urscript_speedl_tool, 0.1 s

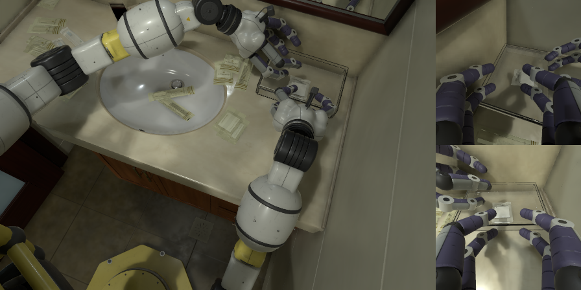R 301 816 534, 31 55 78, 93 0 -37, 59, tips 29 -42 234, 29 42 234, -29 43 235, -29 -43 235. L 263 782 694, 84 53 -8, -9 0 -100, 70, tips 29 48 235, 29 -48 235, -29 -48 235, -29 47 234. Camera 1682, 2 91 41, 100 -2 0

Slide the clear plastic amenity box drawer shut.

speedl(in_tool([0.013, -0.002, 0.018, 0.00, 0.00, 0.00]), a=5) # right
rq_move(180) # right
set_thumb([0.000, 0.000, 0.000]) # right
set_index([0.000, 0.000, 0.000]) # right
set_middle([0.000, 0.000, 0.000]) # right
set_ring([0.000, 0.000, 0.000]) # right
speedl(in_tool([0.000, 0.000, 0.000, 0.00, 0.00, 0.00]), a=5) # left
rq_move(167) # left
set_thumb([0.000, 0.000, 0.000]) # left
set_index([0.000, 0.000, 0.000]) # left
set_middle([0.000, 0.000, 0.000]) # left
set_ring([0.000, 0.000, 0.000]) # left
